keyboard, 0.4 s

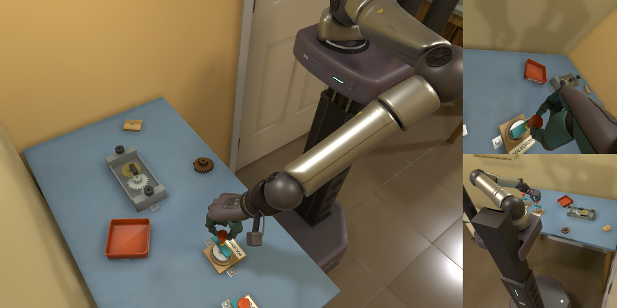R 25 772 435, 0 100 -2, -95 0 31, 10, tips 15 29 124, 16 63 125, 7 45 63, -10 43 56, -22 42 51. Base. Camera 899, 5 74 67, 100 -6 0

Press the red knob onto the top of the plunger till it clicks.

> a1 r9 s1 x10
